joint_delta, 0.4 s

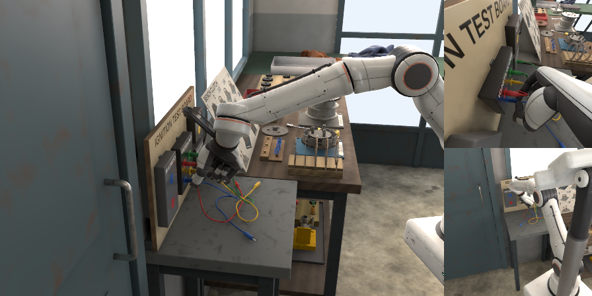R joints 9 35 77 -57 71 120, 763 -237 97, 51 -5 -86, -47 -85 -22, 0, tips 21 56 153, 26 77 156, 9 64 89, -15 61 79, -31 60 72. Torso joints 439. Base. Camera 868 905 724, -14 -90 -41, -99 16 -1

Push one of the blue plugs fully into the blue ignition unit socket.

R500504494500497493500t506514493i503485492m500500500r500501500l501500500 B500500500
